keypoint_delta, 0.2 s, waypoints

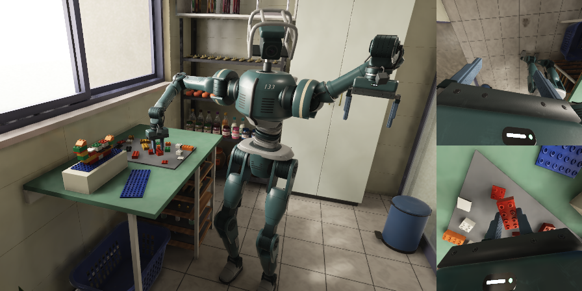R -301 605 1407, 1 100 1, -84 1 -54, 30. L 461 229 827, 0 100 0, -83 0 56, 110. Base. Camera 679, 1 37 93, 100 -4 0

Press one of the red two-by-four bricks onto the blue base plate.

R486501437493500490506500509 L500500500 B500500500
